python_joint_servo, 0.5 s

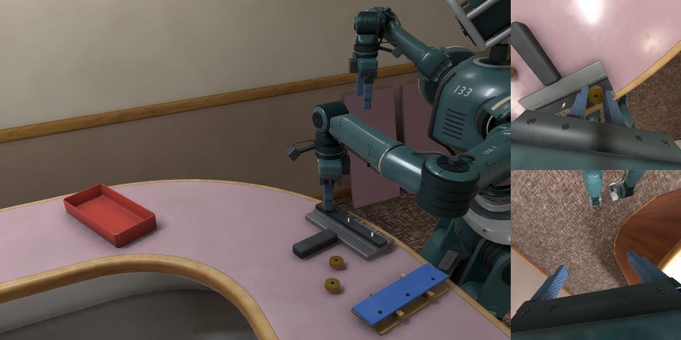R joints 127 52 -94 127 -56 96 -104, 304 -178 177, 0 0 -100, 0 100 0, 110. L joints 92 46 -85 108 -87 96 59, 438 186 48, 0 0 -100, -5 -100 0, 27. Torso joints 477. Base. Camera 541 1084 590, 6 -89 -45, -100 -5 -5
right.servo_j([2.222, 0.909, -1.644, 2.211, -0.985, 1.684, -1.820])
right.gripper.move(0.110)
left.servo_j([1.598, 0.808, -1.477, 1.878, -1.517, 1.670, 1.028])
left.gripper.move(0.027)
torso.move(0.477)
base.move(0.000, 0.000, 0.000)

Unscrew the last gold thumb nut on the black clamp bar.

right.servo_j([2.230, 0.906, -1.639, 2.201, -0.974, 1.693, -1.822])
left.servo_j([1.645, 0.812, -1.520, 1.879, -1.490, 1.647, 2.205])
left.gripper.move(0.024)
torso.move(0.472)
